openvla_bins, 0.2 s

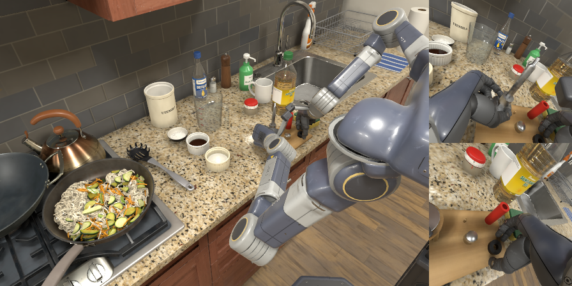R 348 -48 1171, 5 77 64, -2 -64 77, 41, tips 15 15 125, 24 72 125, 6 70 126, -10 40 66, -21 39 60. L 214 -49 1104, 51 -10 86, 83 33 -45, 16, tips 18 -25 124, 16 -69 125, 6 -44 69, -10 -41 61, -22 -40 56. Base. Camera 759, -4 -77 -64

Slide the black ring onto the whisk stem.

128 132 131 128 128 128 84 128 131 128 128 125 128 128 125 128 128 128 128 128 128 128 128 128 128 128 128 128 45 128 129 128 128 128 128 128 128 129 128 128 128 128 128 129 128 128 128
